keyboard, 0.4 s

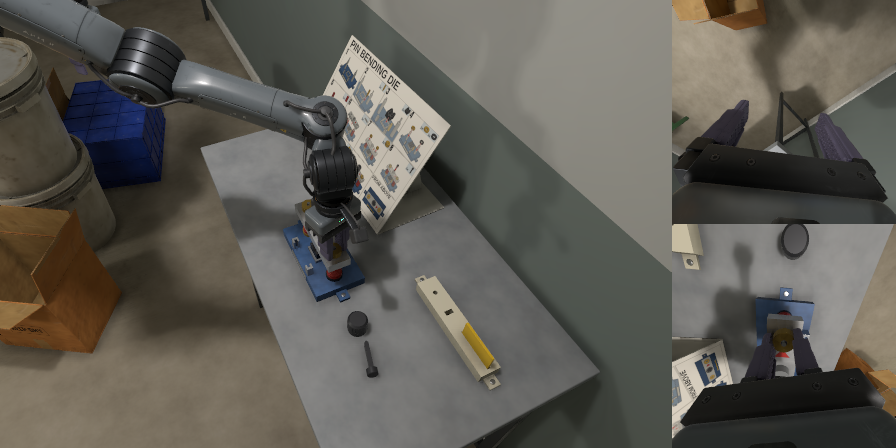R -8 701 536, 0 100 0, -76 0 -65, 27. L -627 605 1082, 0 100 0, 45 0 89, 94. Base. Camera 818, 0 76 65, 100 1 0

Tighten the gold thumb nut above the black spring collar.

R> e7 z11
